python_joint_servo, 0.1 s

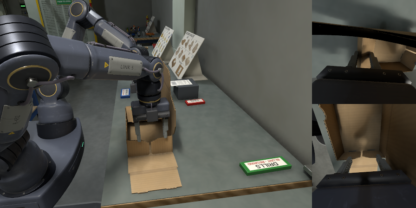R joints 11 35 41 97 -43 71 -48, 461 -114 79, 2 1 -100, 100 8 2, 75. L joints 2 27 21 104 -22 53 33, 442 105 63, 3 -20 -98, 5 -98 20, 34. Torso joints 450. Base. Camera 432 -674 462, 7 90 -43, 99 -10 -3
right.servo_j([0.190, 0.613, 0.724, 1.686, -0.753, 1.245, -0.837])
right.gripper.move(0.075)
left.servo_j([0.039, 0.470, 0.364, 1.817, -0.392, 0.933, 0.577])
left.gripper.move(0.034)
torso.move(0.450)
base.move(0.000, 0.000, 0.000)

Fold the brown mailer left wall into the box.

right.servo_j([0.188, 0.623, 0.717, 1.689, -0.753, 1.248, -0.835])
right.gripper.move(0.078)
left.servo_j([-0.104, 0.485, 0.278, 1.866, -0.579, 0.879, 0.767])
left.gripper.move(0.024)
torso.move(0.449)
